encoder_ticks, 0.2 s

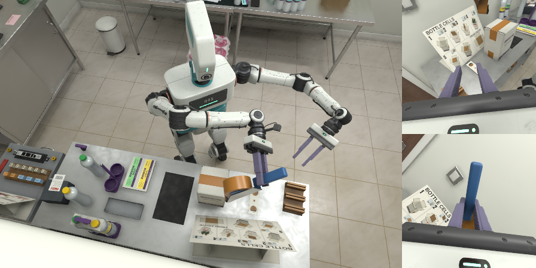R joints 128 -6 -108 77 -131 94 55, 637 -8 459, 92 -38 -10, -20 -68 71, 22. L joints 84 58 -63 70 -51 78 -58, 581 255 289, 26 -81 -53, -95 -31 0, 40. Torso joints 374. Base. Camera 799 -301 1315, -45 17 -88, 40 92 -2
3501,1981,816,2920,554,3120,2669,22,3009,2705,1327,2850,1471,2941,1387,40,374,0,0,2048

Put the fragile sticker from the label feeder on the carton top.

3502,1981,816,2923,554,3122,2665,1,3008,2704,1327,2849,1470,2941,1386,40,374,0,0,2048
